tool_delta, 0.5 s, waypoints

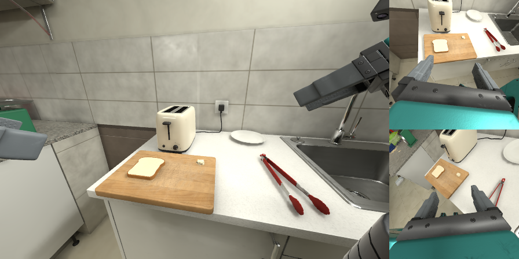R 224 34 259, -61 59 52, 75 22 63, 79. L -221 62 146, 40 56 73, 88 0 -48, 94. Camera 327, 0 35 94, 100 0 0

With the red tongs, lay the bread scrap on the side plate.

R476541534540470457475 L500500500
